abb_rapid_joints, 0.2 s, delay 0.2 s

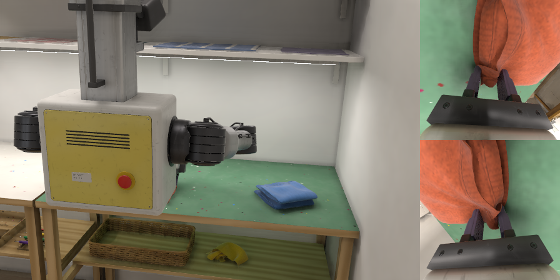R joints 76 16 -96 77 97 -82 -30, 521 -31 800, -29 7 -95, 96 0 -30, 30. L joints 77 24 -97 81 97 -82 -34, 524 97 801, -29 -7 -95, -96 1 29, 33. Torso joints 356. Base. Camera -984 -388 1456, 95 13 -29, 14 -99 3
T_ROB_R: MoveAbsJ [76.3,16.2,-96.5,76.5,96.5,-82.1,-30.2], vmax, fine, tool0;
T_ROB_R: g_MoveTo 30.0;
T_ROB_L: MoveAbsJ [76.9,24.5,-97.1,81.1,96.6,-82.1,-34.3], vmax, fine, tool0;
T_ROB_L: g_MoveTo 33.5;
Set_torso [355.5];
Set_base [0.0,0.0,0.0];

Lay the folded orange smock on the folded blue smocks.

T_ROB_R: MoveAbsJ [75.3,15.0,-95.4,72.8,100.8,-86.0,-32.7], vmax, fine, tool0;
T_ROB_R: g_MoveTo 20.3;
T_ROB_L: MoveAbsJ [76.0,23.3,-96.2,77.4,101.2,-86.1,-36.8], vmax, fine, tool0;
T_ROB_L: g_MoveTo 23.6;
Set_base [0.0,0.2,0.0];
